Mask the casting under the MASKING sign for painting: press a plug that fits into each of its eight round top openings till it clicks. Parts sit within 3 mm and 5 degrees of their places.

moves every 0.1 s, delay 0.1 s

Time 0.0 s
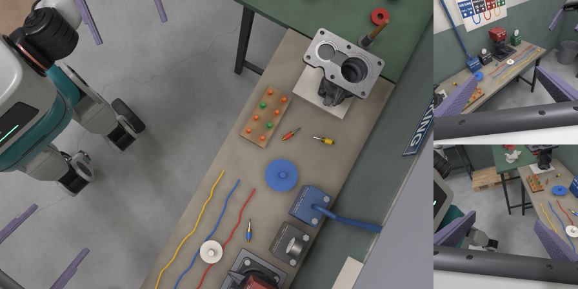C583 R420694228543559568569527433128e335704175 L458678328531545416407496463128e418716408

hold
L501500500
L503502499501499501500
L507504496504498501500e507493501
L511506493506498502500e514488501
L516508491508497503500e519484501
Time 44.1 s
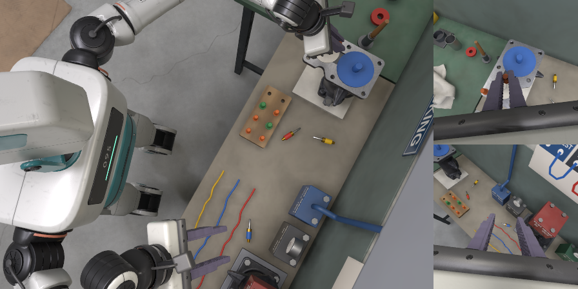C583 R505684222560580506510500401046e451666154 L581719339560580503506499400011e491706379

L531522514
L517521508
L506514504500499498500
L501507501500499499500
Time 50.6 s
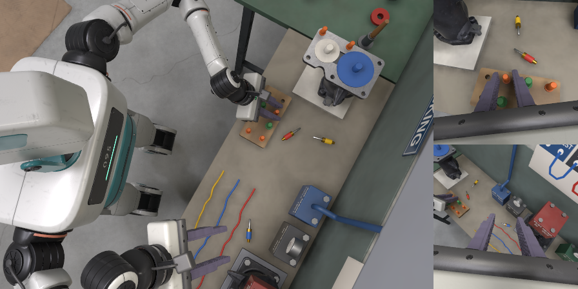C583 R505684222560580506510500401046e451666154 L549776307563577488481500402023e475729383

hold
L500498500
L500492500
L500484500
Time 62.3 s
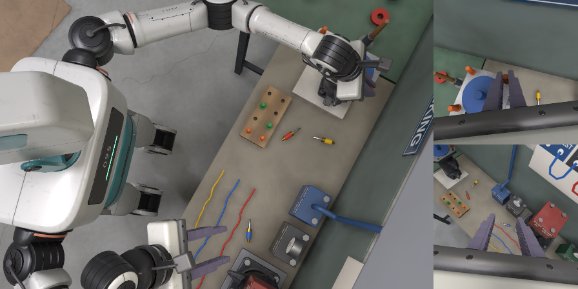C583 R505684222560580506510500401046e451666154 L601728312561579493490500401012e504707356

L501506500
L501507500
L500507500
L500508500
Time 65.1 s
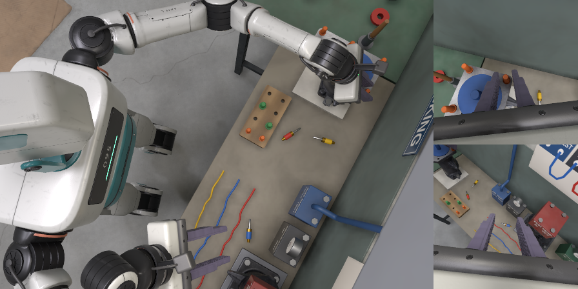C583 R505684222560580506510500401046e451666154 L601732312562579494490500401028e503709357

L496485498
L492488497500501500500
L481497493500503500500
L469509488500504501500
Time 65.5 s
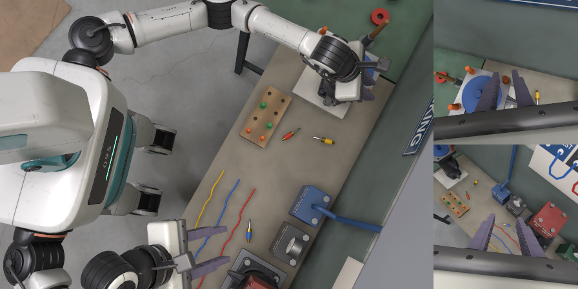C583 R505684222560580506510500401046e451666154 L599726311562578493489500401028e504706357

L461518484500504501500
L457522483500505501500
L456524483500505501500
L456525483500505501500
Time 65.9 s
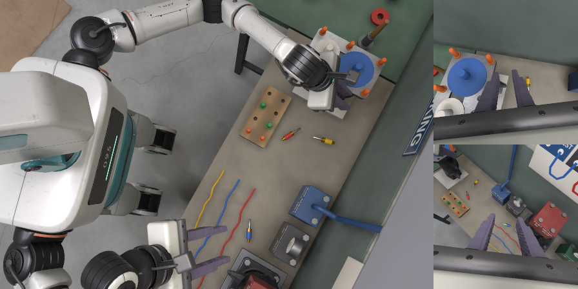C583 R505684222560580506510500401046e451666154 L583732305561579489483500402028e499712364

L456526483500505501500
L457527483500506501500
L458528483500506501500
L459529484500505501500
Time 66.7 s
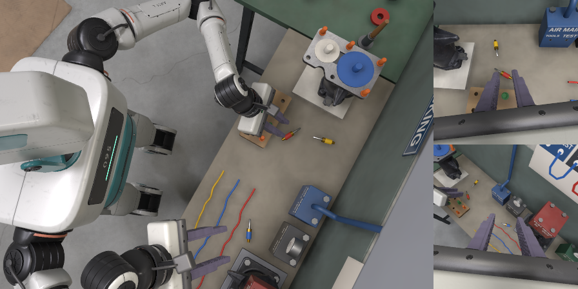C583 R505684222560580506510500401046e451666154 L547757290558579480468500405028e488726372

L481533492500504501500
L492530496
L498525499
L500518500
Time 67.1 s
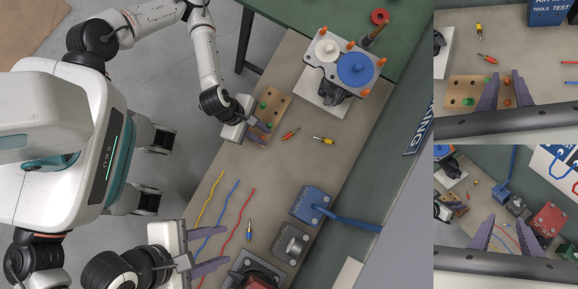C583 R505684222560580506510500401046e451666154 L538771287556580477463500407028e483732373

L500509500
hold
hold
hold
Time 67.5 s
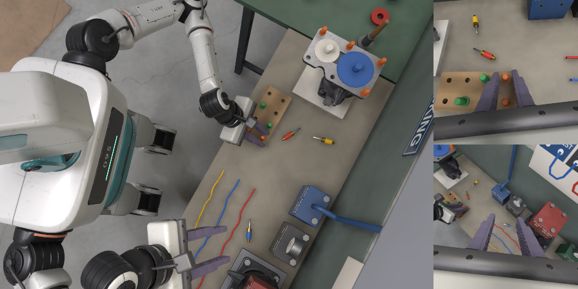C583 R505684222560580506510500401046e451666154 L537776286556580477463500407028e481734374

L500499500500500500472
hold
hold
hold
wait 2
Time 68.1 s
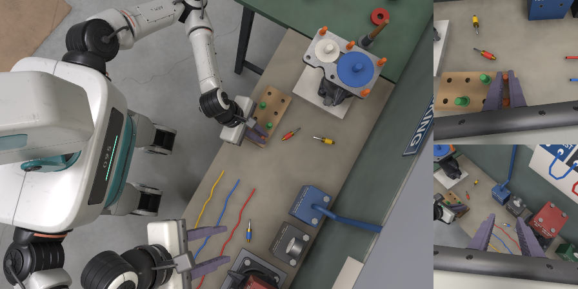C583 R505684222560580506510500401046e451666154 L537776286556580477463500407012e481734374

L500497500
L500490500
L503479502500499500500
L508467506500497500500
L514460512500495500500
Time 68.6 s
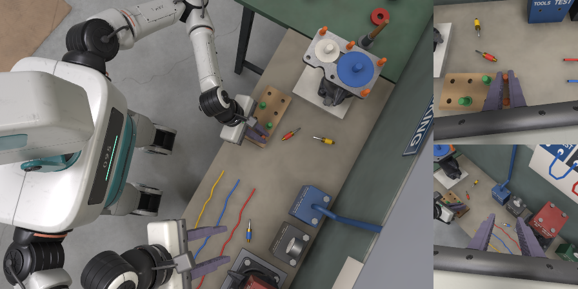C583 R505684222560580506510500401046e451666154 L538771287556580478463500407012e483732374

L520459517501494500500
L525461521501493500500
L527463523500493500500
L529465525500493500500
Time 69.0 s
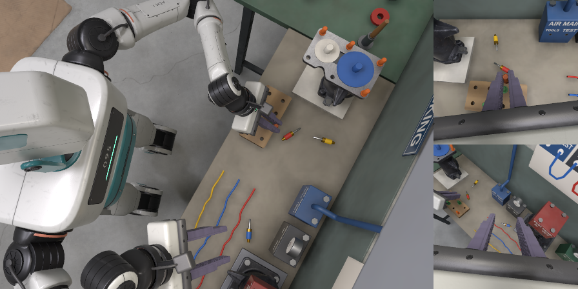C583 R505684222560580506510500401046e451666154 L546754294558580483471500404012e488725373

L530466526500493500500
L531468526500493500500
L532470527500494499500
L533472528500494499500
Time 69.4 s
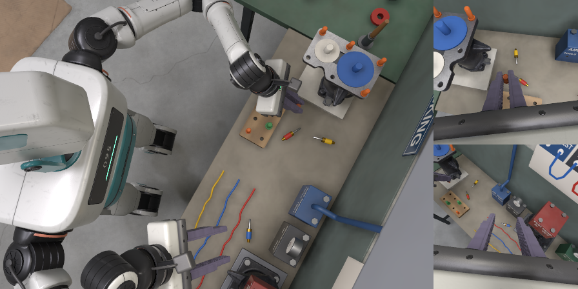C583 R505684222560580506510500401046e451666154 L559739305559580489481500402012e491718374

L534474529500493500500
L534479528500493500500
L532486526501494499500
L524496521501495499500
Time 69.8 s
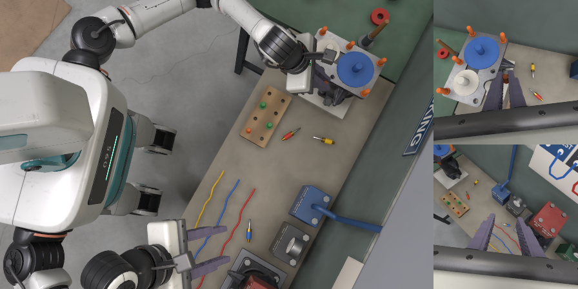C583 R505684222560580506510500401046e451666154 L573728317559581494491499400012e494711373

L514505512500497499500
L506508505
hold
hold
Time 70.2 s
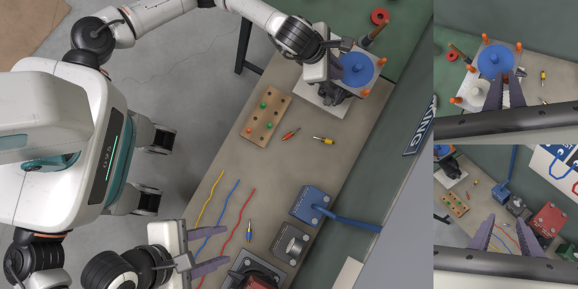C583 R505684222560580506510500401046e451666154 L581728324560580497495500400012e494711372

hold
L500503500
L500505500
L500506500
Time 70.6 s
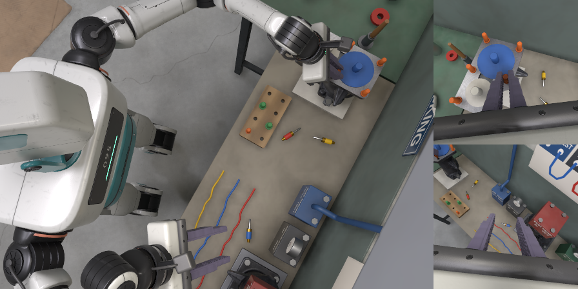C583 R505684222560580506510500401046e451666154 L581729324560580497495500400012e494711373

L499507500
L499509500
L500511501501499501500
L500515501
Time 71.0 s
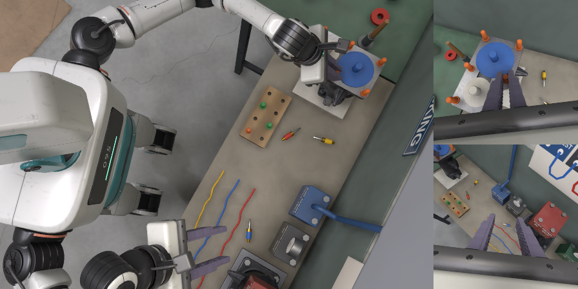C583 R505683222560580506510500401046e451666154 L580731323561579497495500400012e493712374

L500520501501500503500
L500522502501500504500
L500524502501500505500
L500524502
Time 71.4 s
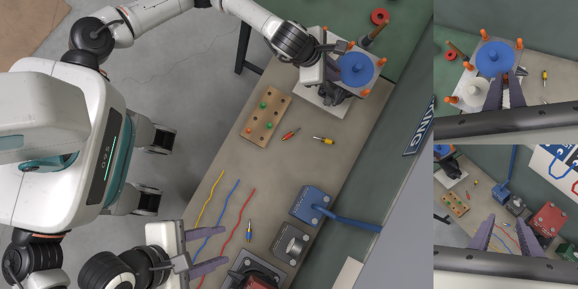C583 R504683222560580506510500401046e451666154 L580733323561579497496500400012e493713374

hold
L500515501
L500509501501500503500
L500503501500500502500
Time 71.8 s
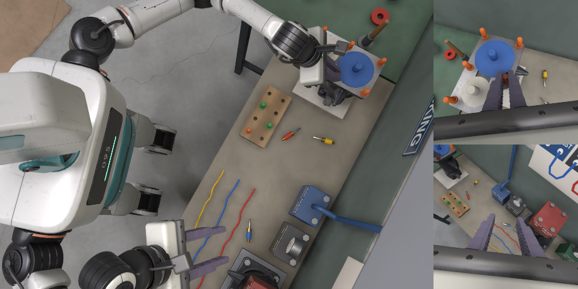C583 R505684222560580506510500401046e451666153 L580733323561579497496500400012e493713374

L500499500500500501500
L500498500
hold
hold
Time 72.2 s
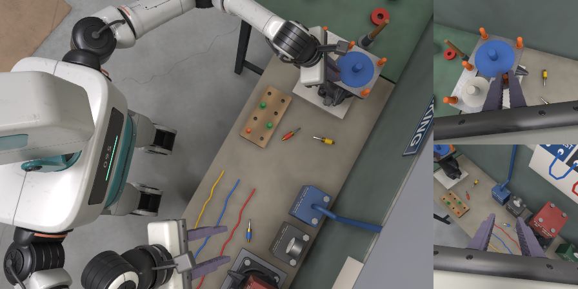C583 R505684222560580506510500401046e451666154 L580733323560580497496500400012e493713374

L500500500500499500516
L500501500
L500501500500500500500
hold
L500500500
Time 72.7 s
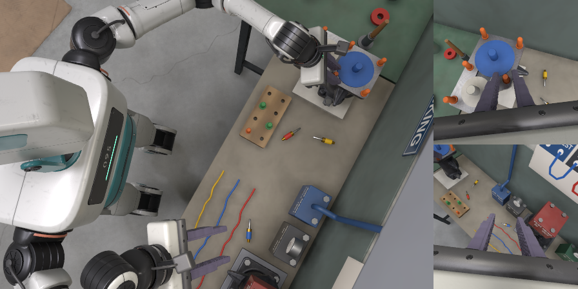C583 R505683222560580506510500401046e451666154 L581733323560580498496500400028e493713373

L500499500
hold
L500498500
L500491500
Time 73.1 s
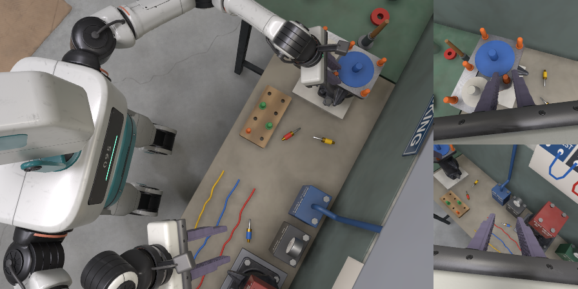C583 R505684222560580506510500401046e451666154 L581733324560580498496500400028e493713373

L499484500
L496484498
L491490495500502500500
L480503488500504500500
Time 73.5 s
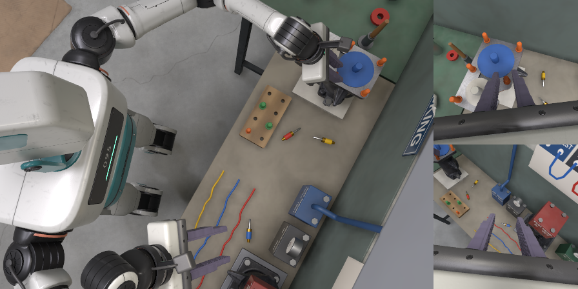C583 R505684222560580506510500401046e451666154 L580728323560580497496500400028e494711373

L468516483500505500500
L462525478500506501500
L460528477500507501500
L459530476501507502500
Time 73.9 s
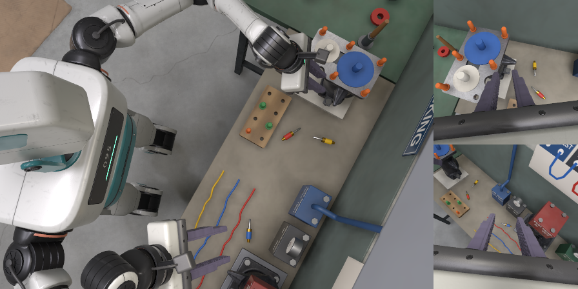C583 R505684222560580506510500401046e451666154 L568733316560580493489500401028e491714376

L459531477501507502500
L460532477500507501500
L460532478500507501500
L460533478500507502500
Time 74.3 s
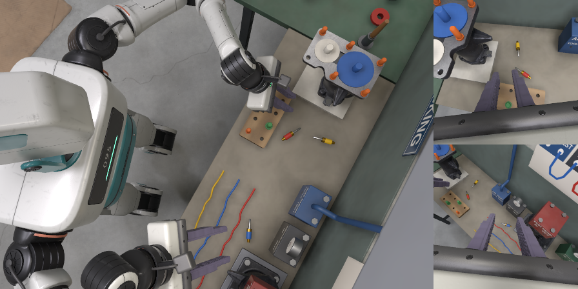C583 R505684222560580506510500401046e451666154 L550746306558580488478501402028e486720379

L462534478500507502500
L464534479500507501500e492514499
L467534481500507501500e492513499
L478532487500505501500
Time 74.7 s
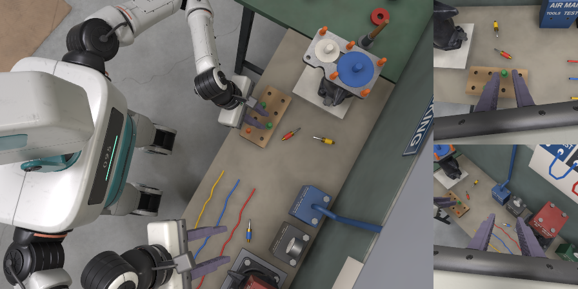C583 R505684222560580506510500401046e451666154 L533761296555581482468501405028e482726379

L490528493
L497524498500501501500
L499518500
L500510501
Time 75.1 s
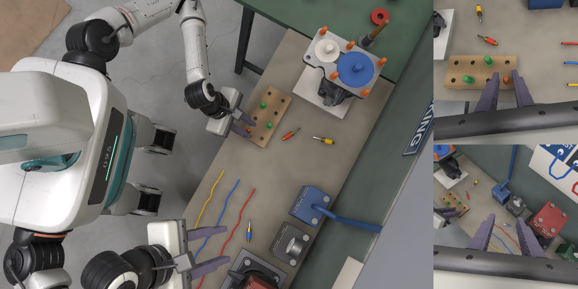C583 R505684222560580506510500401046e451666154 L527773292554582480464500407028e478731379

hold
hold
hold
L500500500500500500472
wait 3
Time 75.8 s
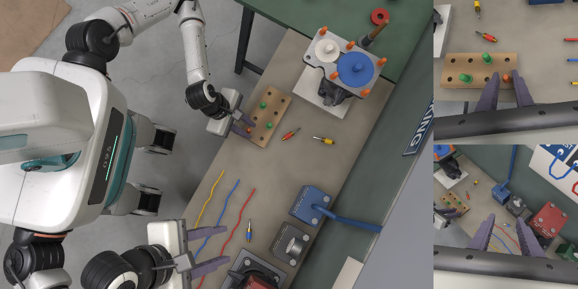C583 R505684222560580506510500401046e451666154 L527776293553582479464500407028e477732379

hold
hold
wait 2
L500496500
L500489500
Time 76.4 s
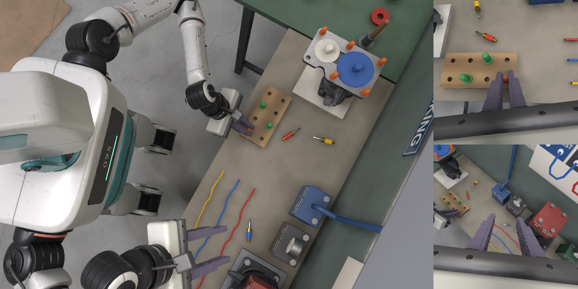C583 R505684222560580506510500401046e451666154 L527776293553582479464500407012e477732379

L502477502500498500500
L504463505500495500500
L508456509500494500500
L514454516500493500500
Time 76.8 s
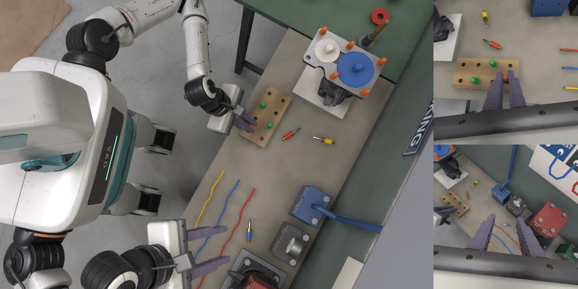C583 R505684222560580506510500401046e451666154 L528763294554582481468500405012e480729378

L519456522500492500500
L522459526500491500500
L525463529501491500500
L527466531501492500500
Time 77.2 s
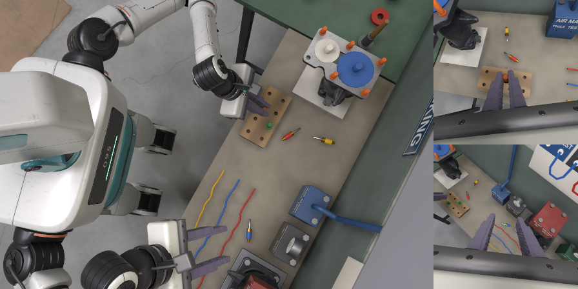C583 R505684222560580506510500401046e451666154 L537744304556582488480500402012e485721379

L528469533500492500500
L529471535500492500500
L531474536500492500500
L532477537500492499500
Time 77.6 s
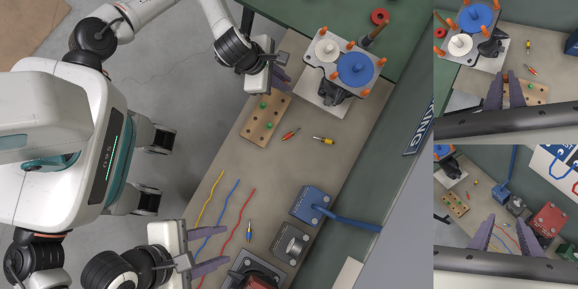C583 R505684222560580506510500401046e451666154 L549731319556583495491500400012e486714382

L531484537500492499500
L530491536501492499500
L524500528501494499500
L514508516500496499500
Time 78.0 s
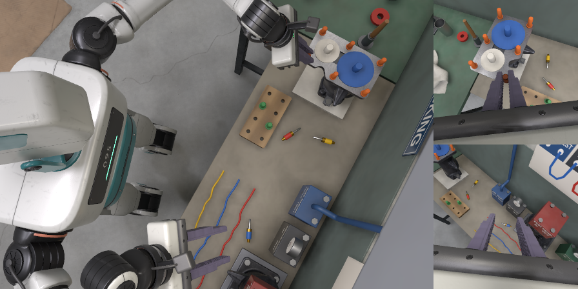C583 R505684222560580506510500401046e451666154 L562725335557582502503500400012e485710384

L505510507500497500500
hold
hold
L500500499
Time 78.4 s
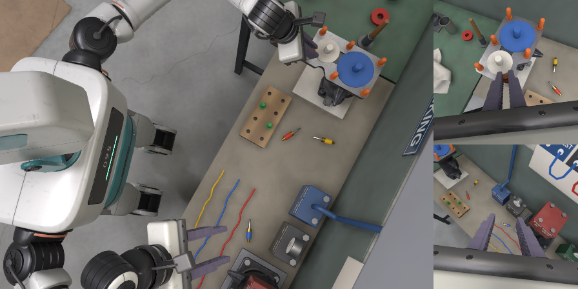C583 R505684222560580506510500401046e451666154 L564728338557582503506500400012e484710385

hold
L500502500
L500504499
L500505499
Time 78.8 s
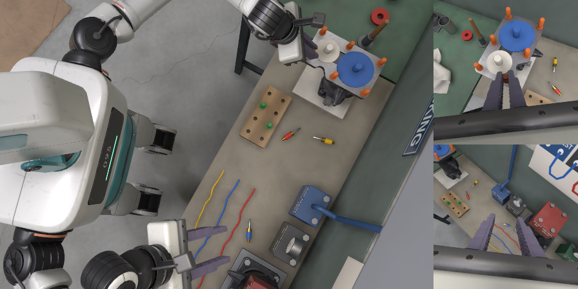C583 R505684222560580506510500401046e451666154 L564729337557582503506500400012e484710385

L500506499
L500508500
L500509500
L499511500
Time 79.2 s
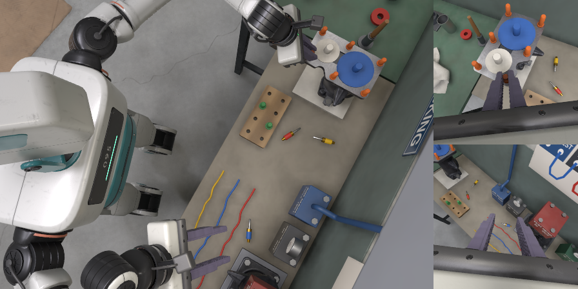C583 R505683222560580506510500401046e451666154 L564731337557582504506500400012e483711385

L499514500500501502500
L499516500501501503500
L499518500501500504500
L499517500
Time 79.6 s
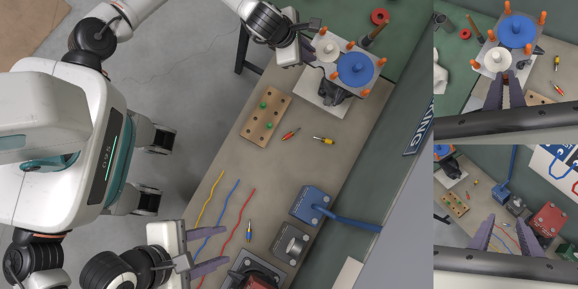C583 R505683222560580506510500401046e451666154 L564733337557582504506500400012e482712386

L499517500500500504500
L499514500
L499509500500500503500
L499504500500500501500
L499499500
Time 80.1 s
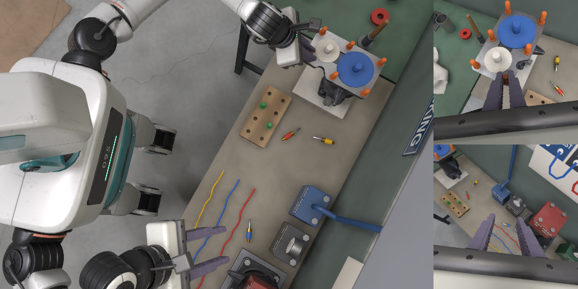C583 R505684222560580506510500401046e451666153 L564733337557582504506500400012e482712386

L500497499500500500500
L500496499
hold
hold
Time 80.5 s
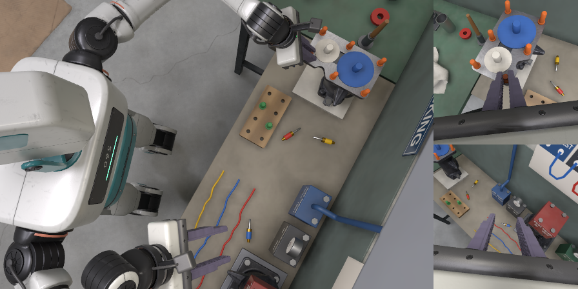C583 R505684222560580506510500401046e451666154 L564733337557582504506500400012e483712386

L499498500499500499516
L499499499
L500499499500500500500
hold
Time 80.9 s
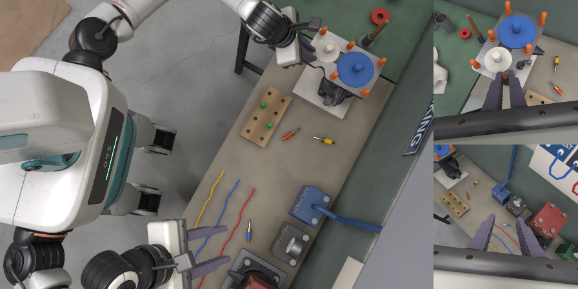C583 R505683222560580506510500401046e451666154 L565733337558582503506499400024e482712386

L499501500
L499500501
hold
L500498500
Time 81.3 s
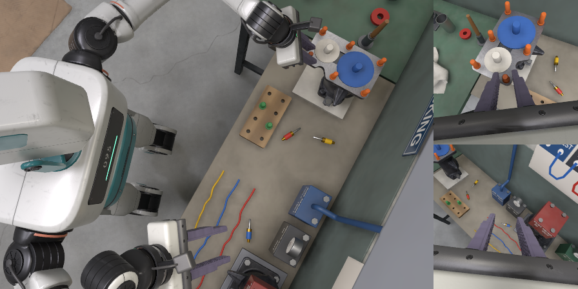C583 R505684222560580506510500401046e451666154 L564732337557582503506500400028e482712386

L500493500
L500487500
L498477501500499499500
L495468503500498497500
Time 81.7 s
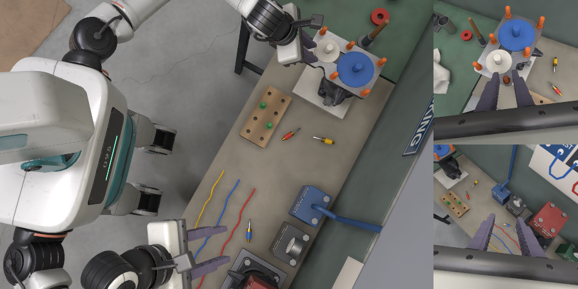C583 R505684222560580506510500401046e451666154 L564728337557582503506500400028e483711385

L485465509501497496500
L476467516501496495500
L471473519501496494500
L471479518501496495500
